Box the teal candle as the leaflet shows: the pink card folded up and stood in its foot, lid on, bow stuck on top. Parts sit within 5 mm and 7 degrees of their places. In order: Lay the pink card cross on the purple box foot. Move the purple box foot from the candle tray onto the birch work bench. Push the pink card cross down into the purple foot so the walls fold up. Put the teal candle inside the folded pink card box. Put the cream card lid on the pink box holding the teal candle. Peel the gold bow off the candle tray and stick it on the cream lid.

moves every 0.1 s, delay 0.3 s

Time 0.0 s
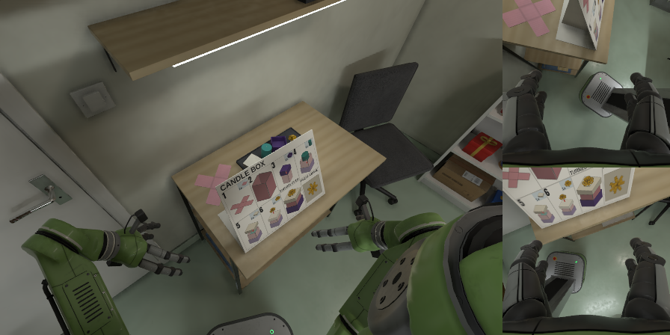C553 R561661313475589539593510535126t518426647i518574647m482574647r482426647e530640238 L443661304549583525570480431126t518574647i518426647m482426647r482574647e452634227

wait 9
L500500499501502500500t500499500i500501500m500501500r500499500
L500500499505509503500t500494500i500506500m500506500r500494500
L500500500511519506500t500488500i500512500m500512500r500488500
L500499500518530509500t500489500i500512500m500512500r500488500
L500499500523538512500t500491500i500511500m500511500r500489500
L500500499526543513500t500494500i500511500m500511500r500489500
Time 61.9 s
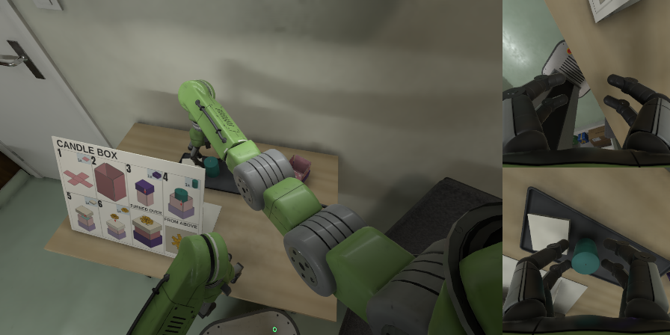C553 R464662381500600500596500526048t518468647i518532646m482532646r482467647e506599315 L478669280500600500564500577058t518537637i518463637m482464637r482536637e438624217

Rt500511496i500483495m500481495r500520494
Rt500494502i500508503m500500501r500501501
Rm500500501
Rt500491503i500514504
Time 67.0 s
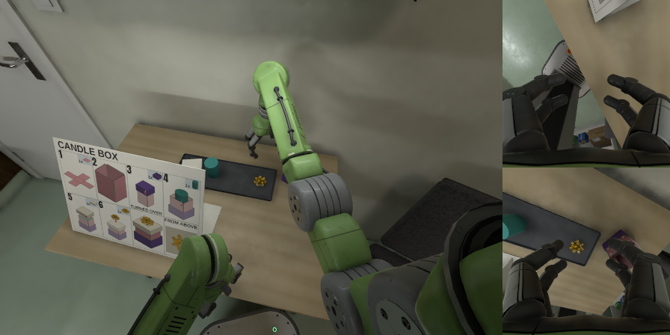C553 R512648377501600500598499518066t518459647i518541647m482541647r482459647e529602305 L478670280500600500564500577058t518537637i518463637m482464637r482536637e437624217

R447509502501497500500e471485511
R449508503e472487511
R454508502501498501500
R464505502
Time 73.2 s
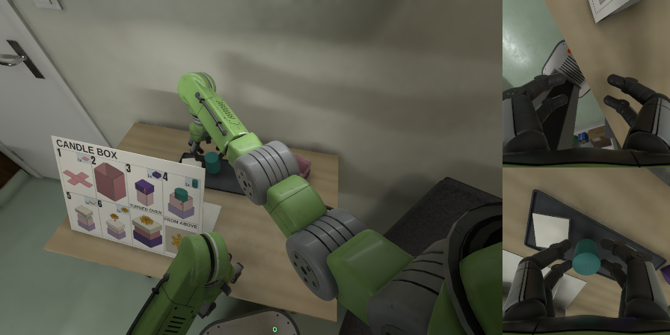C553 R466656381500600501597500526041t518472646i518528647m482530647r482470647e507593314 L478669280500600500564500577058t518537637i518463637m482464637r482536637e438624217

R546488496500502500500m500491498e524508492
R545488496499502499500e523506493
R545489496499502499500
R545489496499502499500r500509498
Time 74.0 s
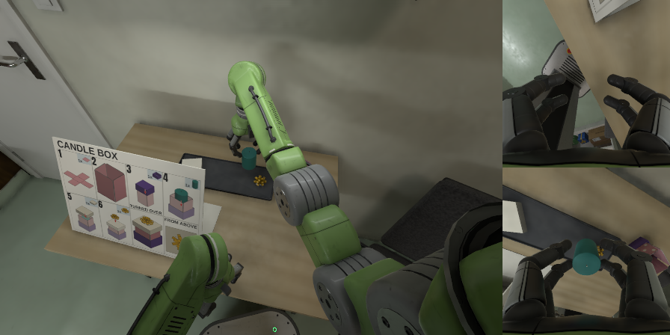C553 R497648378499600501598500521041t518472646i518528647m482530647r482470647e525599306 L478670280500600500564500577058t518537637i518463637m482464637r482536637e438624217

R545488497499503500500
R544489496e518489494 Le500501500
R542491496500502499500m500489497e517488494 Le500502500
R538494496500502499500e514494496
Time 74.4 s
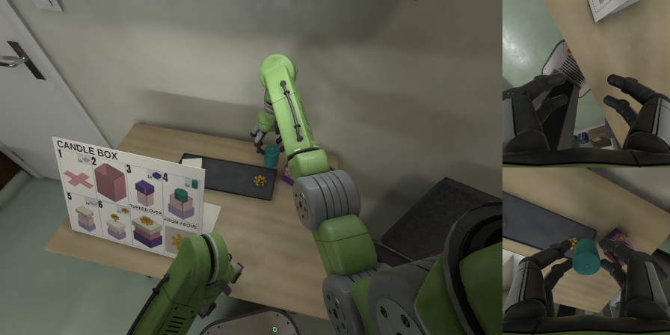C553 R515643377499600501598501519041t518472646i518528647m482530647r482470647e533598303 L478670280500600500564500577058t518537637i518463637m482464637r482536637e437624217

R525503497e509503498
R512509499
R503509499r500511497
R500504499m500489497
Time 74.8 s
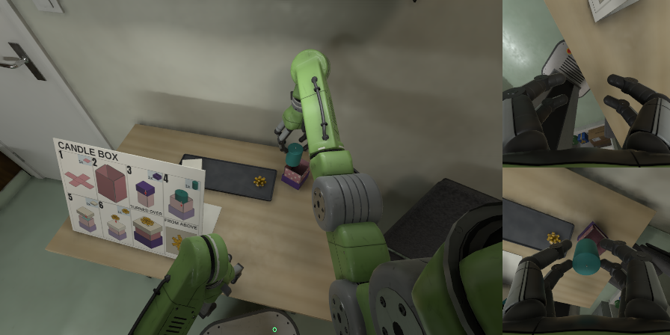C553 R532641376499600500599501515041t518472646i518528647m482530647r482470647e540596301 L478671280500600500564500577058t518537637i518463637m482464637r482536637e437626217

hold
hold
Rr500512498
hold
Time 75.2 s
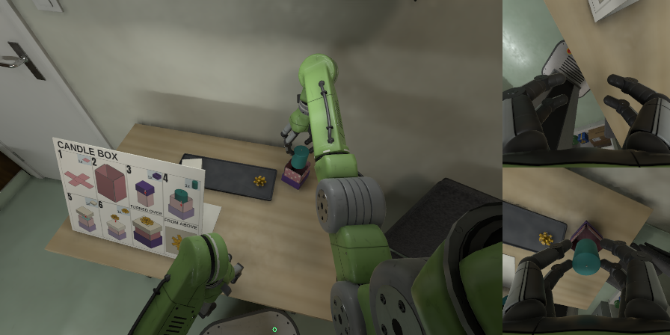C553 R537643376499600500599501515041t518472646i518528647m482529647r482470647e542597300 L478670280500600500564500577058t518537637i518463637m482464637r482536637e437625217

hold
R500499499
Rm500488497
R499499499r500513497
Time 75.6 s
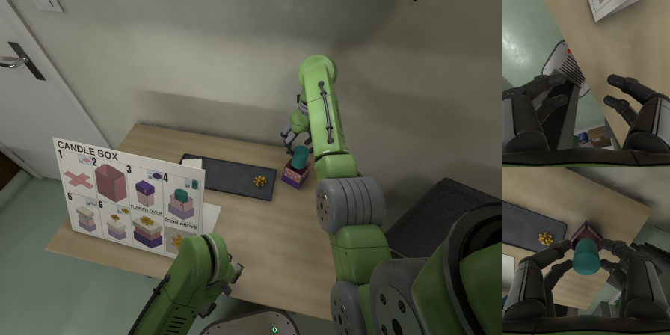C553 R537643376499600500599500515041t518472646i518528647m482529646r482470647e542597300 L478670280500600500564500577058t518537637i518463637m482464637r482536637e437625217

hold
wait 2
R500505499499500500500
R501512499498500501500m500488498
R501520499r500514497
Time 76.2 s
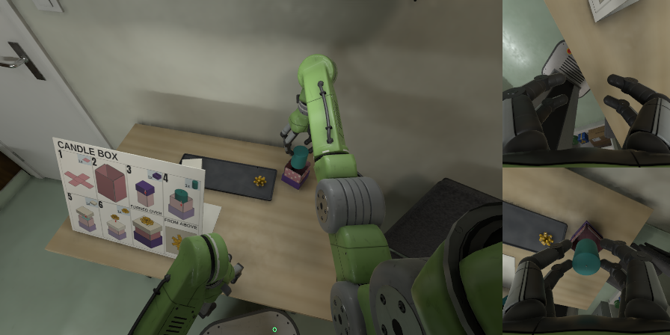C553 R537643376500600500599500515041t518472646i518528647m482529646r482470647e542597300 L478670280500600500564500577058t518537637i518463637m482464637r482536637e437625217

R501524500
R500525499m500487497r500514496
R500522499
R499516498
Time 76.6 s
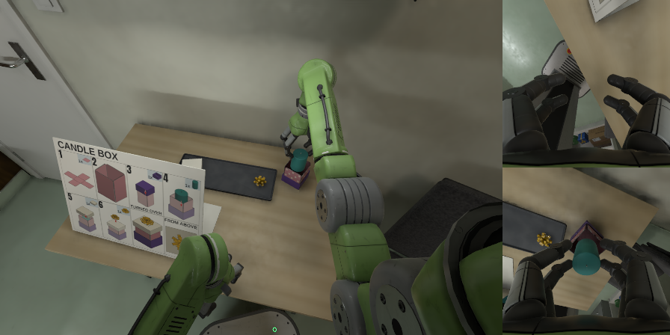C553 R537648376499600498599502515041t518472646i518528647m482530647r482471647e542599301 L478670280500600500564500577058t518537637i518463637m482464637r482536637e437625217

R499511499m500486497
R500508499
R500507499t500497501i500503500m500489497r500510497
R500504499t500494500i500506499m500492497r500506497
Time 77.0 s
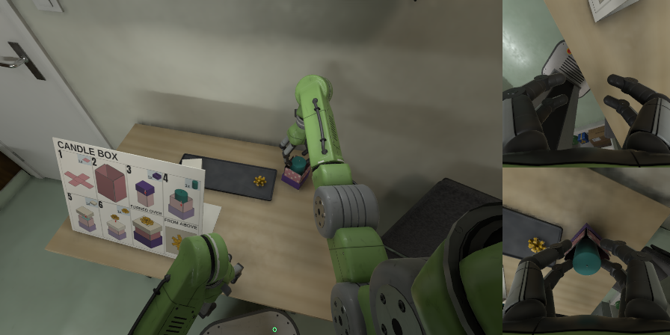C553 R537657376499600498599502514041t518472646i518528647m482530647r482471647e542604300 L478670280500600500564500577058t518537637i518463637m482464637r482536637e437625217

Rt500494500m500493497r500505497
Ri500504500m500494498r500505498
Rm500495498r500504498
Rm500496499r500504499
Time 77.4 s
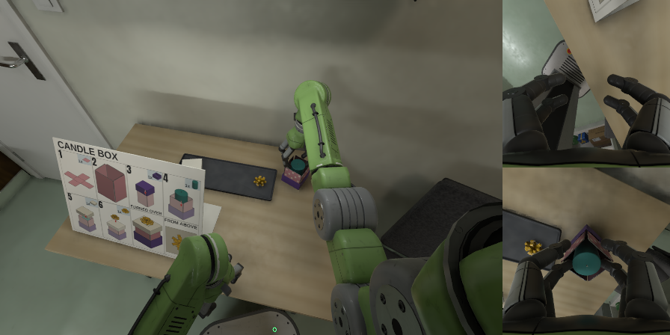C553 R537661376499600498599502515046t518469647i518531647m482530647r482471646e542606300 L478670280500600500564500577058t518537637i518463637m482464637r482536637e437625217

Rm500497499r500503500
Rm500498500r500503500
Rm500499500r500502500
R500498499m500499500r500501500
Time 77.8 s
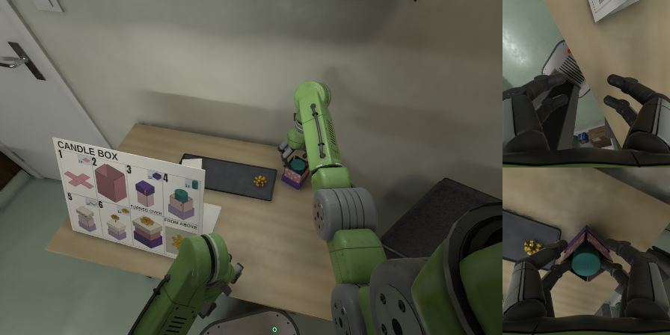C553 R537661376499600498599502515053t518465646i518535647m482530646r482469645e542606300 L478670280500600500564500577058t518537637i518463637m482464637r482536637e437625217

Rm500501500
Rr500500501
Rm500502500r500500501
Rm500503501r500497501
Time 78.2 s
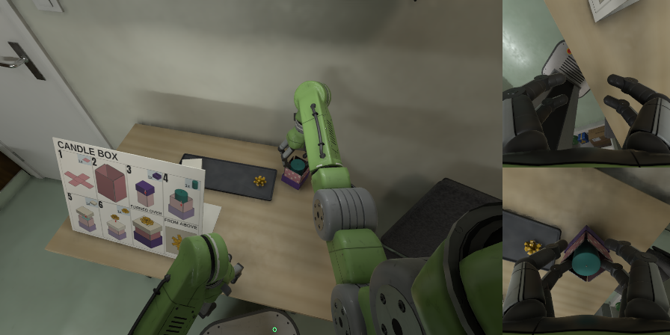C553 R537661376499600498599502515053t518465646i518535647m482530646r482469646e542606300 L478670280500600500564500577058t518537637i518463637m482464637r482536637e437625217

Rm500503501r500497500
Rr500497500
Rm500503500r500497500
R500499499r500497500
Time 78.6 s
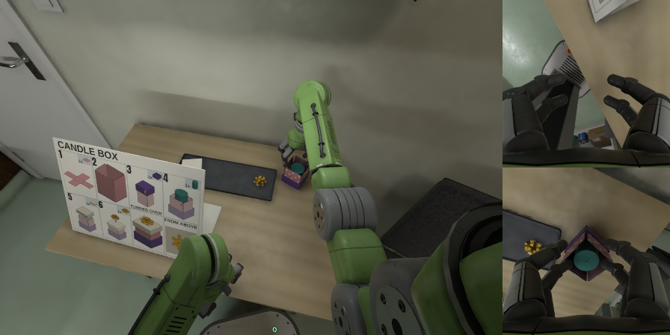C553 R537660376499600498599502515053t518465646i518535647m482532646r482468647e542606300 L478670280500600500564500577058t518537637i518463637m482464637r482536637e437625217

Rr500496500
Rm500504500
hold
Rm500504501r500496501
Rm500504501r500495501
Rm500505501
Rt500503500i500497500m500500501r500500501
R500499499i500495500m500496500r500504500
Rt500509498i500486497m500486497r500514497
Rt500516496i500477494m500476493r500524493
R500498499t500500501i500502500m500502500r500498500
R500493499t500494502
R500488499i500513503
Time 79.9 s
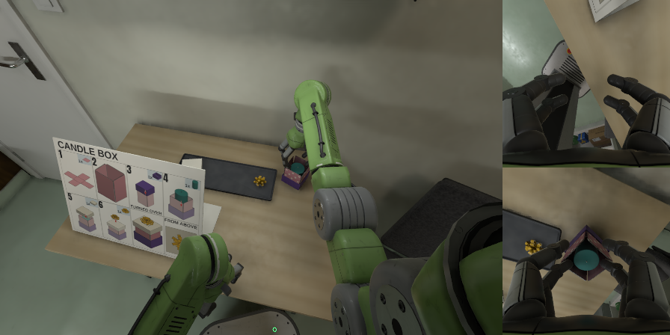C553 R537660376499600498599502515048t518468646i518532647m482531647r482469647e542605300 L478670280500600500564500577058t518537637i518463637m482464637r482536637e437625218

R499484499
R498482499t500498500i500503501m500504501r500496501
R493481499500499500500t500493500i500507500m500508500r500492500
R486483500501497502500t500488500i500512500m500513500r500487500
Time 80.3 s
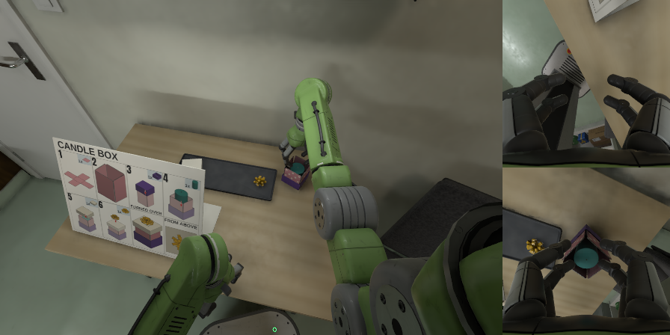C553 R537658376499600498599502515043t518470647i518529646m482528646r482472646e542604300 L478670280500600500564500577058t518537637i518463637m482464637r482536637e437625217

R479490500504491504500t500484500i500517500m500517500r500483500e496502497
R474498500506487507500t500487500i500514500m500514500r500486500e496512493 Le499498500
R469504499507484509500t500492500i500509500
R466505500507484509500
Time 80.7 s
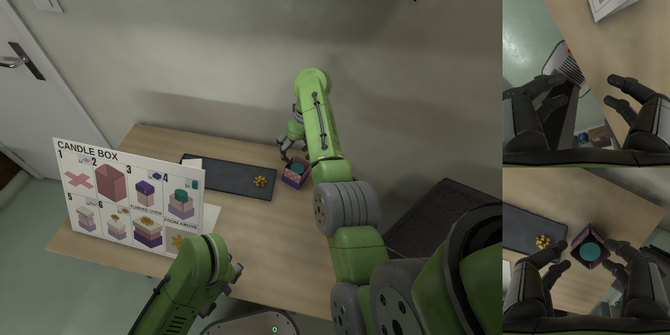C553 R534651376498600499599502516057t518463647i518536647m482536646r482464647e541600300 L478670280500600500564500577058t518537637i518463637m482464637r482536637e437625217

R464506500507484509500
R463505500507484509500
R463506500508484510500
R463506500508484510500
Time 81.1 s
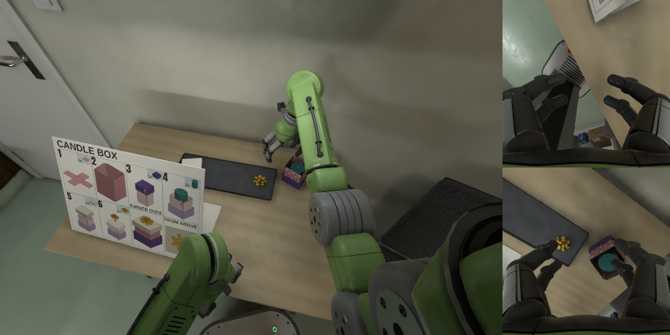C553 R524650376488599506594509534083t518450647i518549647m482549647r482451647e539605297 L478669280500600500564500577058t518537637i518463637m482464637r482536637e437624217

R464506500507484509500
R464506500507484509500
R464505501508484510500
R463505501508484510500
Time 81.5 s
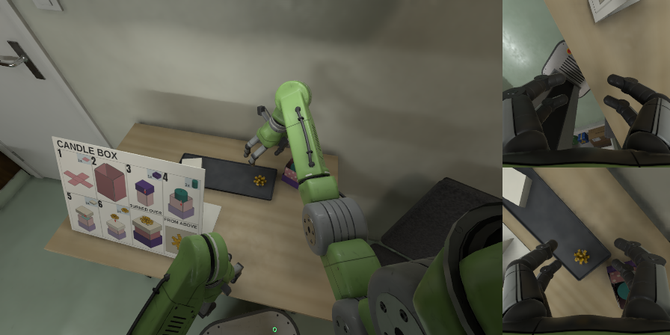C553 R506653377472595512580516558084t518450647i518550647m482550647r482450647e537609295 L478669280500600500564500577058t518537637i518463637m482464637r482536637e437624217

R463505501508484509500
R463506501507484509500
R464506501507484509500
R464506501507484510500
